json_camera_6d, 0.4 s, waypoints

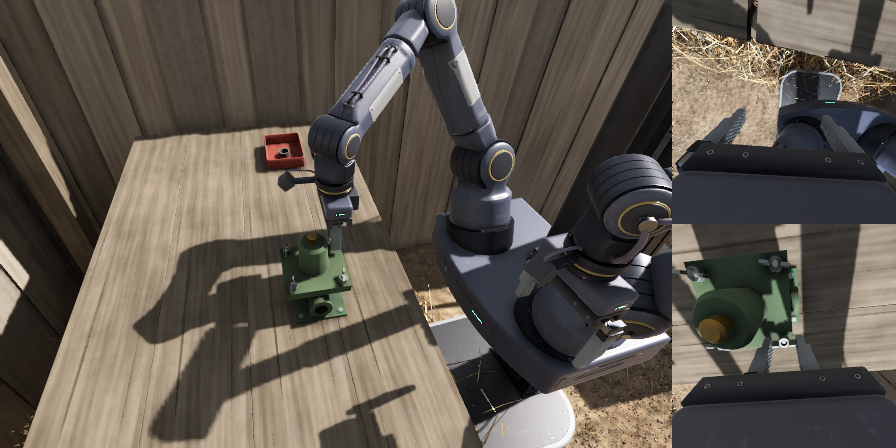R -4 27 795, -1 75 66, -19 -65 74, 33. L 306 138 552, 0 75 66, -29 -64 72, 110. Base. Camera 641, 0 -75 -66
{"right": {"position": [-0.004, 0.027, 0.795], "rotation": [-0.982, 0.120, -0.149, -0.191, -0.649, 0.737], "gripper": 0.033}, "left": {"position": [0.306, 0.138, 0.552], "rotation": [-0.958, 0.188, -0.216, -0.287, -0.635, 0.717], "gripper": 0.110}, "base": [0.000, 0.000, 0.000]}

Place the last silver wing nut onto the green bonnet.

{"right": {"position": [-0.005, 0.030, 0.797], "rotation": [-0.982, 0.120, -0.149, -0.191, -0.649, 0.737], "gripper": 0.018}, "left": {"position": [0.306, 0.138, 0.552], "rotation": [-0.958, 0.188, -0.216, -0.287, -0.636, 0.716], "gripper": 0.110}, "base": [0.000, 0.000, 0.000]}
